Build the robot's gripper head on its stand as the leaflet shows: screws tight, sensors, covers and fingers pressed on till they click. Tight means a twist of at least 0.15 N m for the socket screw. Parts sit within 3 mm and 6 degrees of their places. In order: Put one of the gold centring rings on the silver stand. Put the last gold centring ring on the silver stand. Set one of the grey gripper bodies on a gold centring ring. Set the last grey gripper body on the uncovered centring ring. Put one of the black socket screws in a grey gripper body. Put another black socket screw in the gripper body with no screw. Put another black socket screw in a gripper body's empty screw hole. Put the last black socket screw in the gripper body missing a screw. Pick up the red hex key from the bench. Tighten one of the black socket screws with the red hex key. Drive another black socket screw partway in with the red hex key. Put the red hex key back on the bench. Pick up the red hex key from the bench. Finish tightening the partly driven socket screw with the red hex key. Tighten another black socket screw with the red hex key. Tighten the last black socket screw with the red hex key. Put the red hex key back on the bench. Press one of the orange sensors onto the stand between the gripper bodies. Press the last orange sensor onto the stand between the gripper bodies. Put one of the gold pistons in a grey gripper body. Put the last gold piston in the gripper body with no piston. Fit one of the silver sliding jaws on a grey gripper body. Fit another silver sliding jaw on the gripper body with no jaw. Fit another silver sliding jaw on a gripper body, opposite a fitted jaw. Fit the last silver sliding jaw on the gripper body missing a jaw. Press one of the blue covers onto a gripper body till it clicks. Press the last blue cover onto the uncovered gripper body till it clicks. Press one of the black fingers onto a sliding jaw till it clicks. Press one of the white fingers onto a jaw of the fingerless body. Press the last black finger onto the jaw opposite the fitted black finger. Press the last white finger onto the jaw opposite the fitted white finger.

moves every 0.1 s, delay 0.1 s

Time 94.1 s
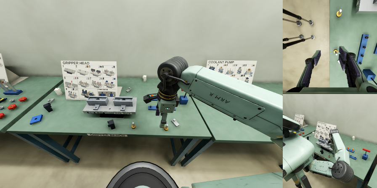C541 R522592310500600500503500600055e582543244 E501541

R513509518500508500500
R518514526500512500500
R523517532500515500500
R525519535501516500500
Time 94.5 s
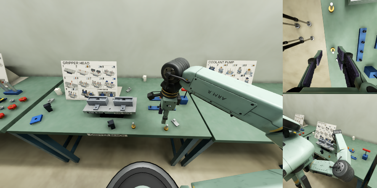C541 R528597319499600499518501598037e582544248 E501541

R526520537501517499500
R526520537501518499500
R526520537501518500500
R527521538501518500500
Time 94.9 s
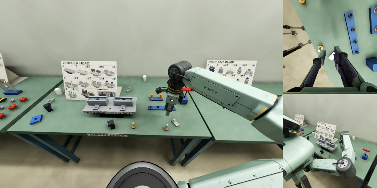C541 R538604332500600499539501592026e582546254 E501541

R527521539501517499500
R526520537501517499500
R524518533501516499500
R520516528501513499500
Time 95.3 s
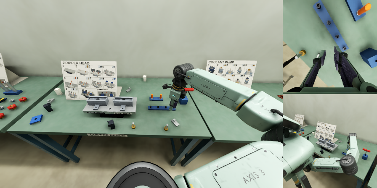C541 R549613348499600499562501579026e581550264 E501541

R514511520501509500500
R508506512501505500500
R503502505501503499500
R501501501501501499500
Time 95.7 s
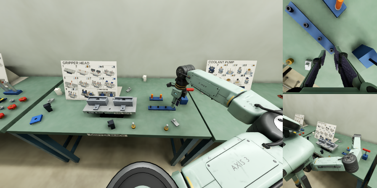C541 R556618357499600499572501569026e580553271 E501541

R500500500
hold
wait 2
R499500500
R499501500
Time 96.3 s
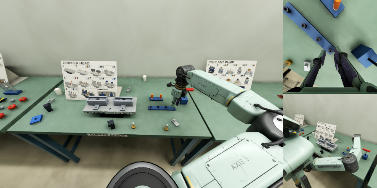C541 R556618358500600500573500569026e580553271 E501541

hold
hold
hold
R500504501
R501508501
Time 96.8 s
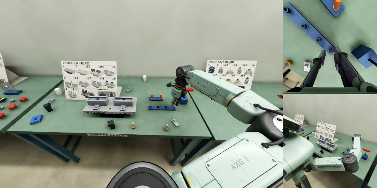C541 R556619358500600500573500569026e580553271 E501541

R501510500
R500509500
R500507500
R500507500
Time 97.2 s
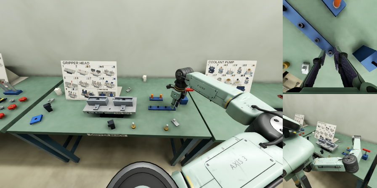C541 R556622358500600500573500568026e581555271 E501541

hold
hold
R500500500500500500474
hold
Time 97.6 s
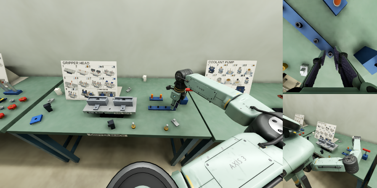C541 R556624358500600500573500568026e581556271 E501541

hold
hold
hold
hold
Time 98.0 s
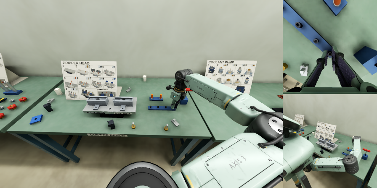C541 R556624358500600500573500568011e581556271 E501541

hold
hold
R500498500
R500488500
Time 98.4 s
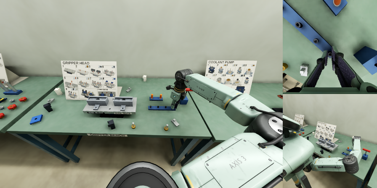C541 R556624358500600500573500568010e581556271 E501541

R500478500
R500482500
hold
hold
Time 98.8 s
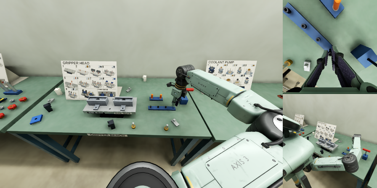C541 R556618358500600500573500568010e580553271 E501541

hold
R494498500500501500500
R486495501500502500500
R475491502500504500500
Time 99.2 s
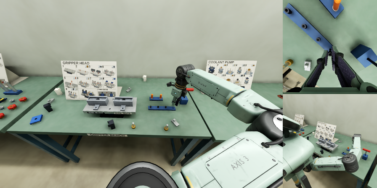C541 R555618358500600500573500568010e580552271 E501541

R465487503500506500500
R457484503500508500500
R453483504500508500500e490498520
R451482504500508500500e489501523
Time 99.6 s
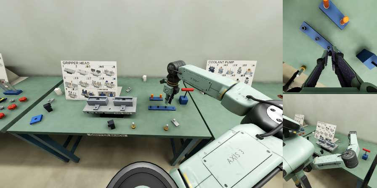C541 R539611359500600500580500560010e576548278 E501541

R450483504500509501500
R449482504500509501500e483495526
R449482504500509500500e482501529
R450482504500509500500
